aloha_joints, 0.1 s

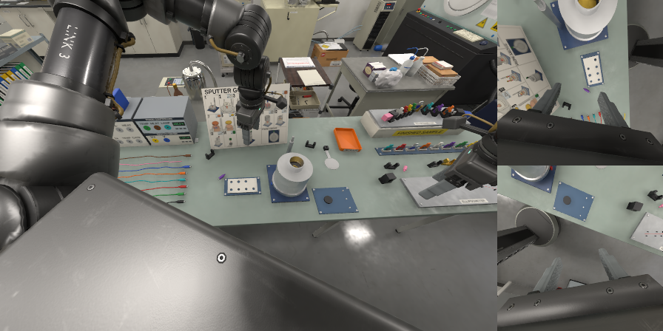R joints 127 40 -124 115 -71 22 99, 480 -309 1181, 0 0 -100, 88 -48 0, 69. L joints 120 24 -122 111 -62 18 -95, 497 193 1136, 1 -1 -100, -100 -1 -1, 70. Torso joints 862. Base. Camera 116 30 1547, 51 23 -82, 41 -91 0
[2.090, 0.420, -2.133, 1.945, -1.084, 0.315, -1.663, 0.63, 2.221, 0.703, -2.158, 2.001, -1.245, 0.382, 1.720, 0.63, 0.862, 0.000, 0.000, 0.000]

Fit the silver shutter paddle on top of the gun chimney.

[2.151, 0.540, -2.160, 1.988, -1.123, 0.338, -1.736, 0.63, 2.221, 0.703, -2.158, 2.001, -1.245, 0.382, 1.721, 0.63, 0.862, 0.000, 0.000, 0.000]
